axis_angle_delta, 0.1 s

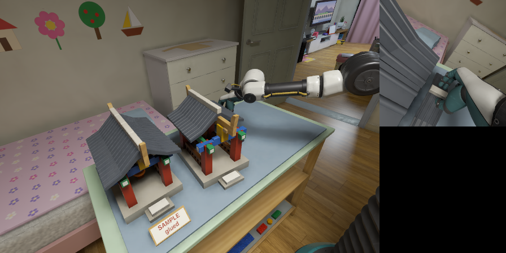R 648 -343 96, 12 15 -98, 76 -65 0, 30, tips 15 24 124, 23 69 125, 6 69 126, -10 40 66, -21 39 59. Base. Camera 513 406 545, 32 -77 -55, -94 -34 -7

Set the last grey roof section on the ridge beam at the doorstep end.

position: 0.0 0.0 0.1; gripper: 2.1; thumb: 0.0 0.4 0.0; index: 0.0 -0.5 0.0; middle: 0.0 -0.6 0.0; ring: 0.0 0.0 0.0; little: 0.0 0.0 0.0
base: 0.0 0.0 0.0
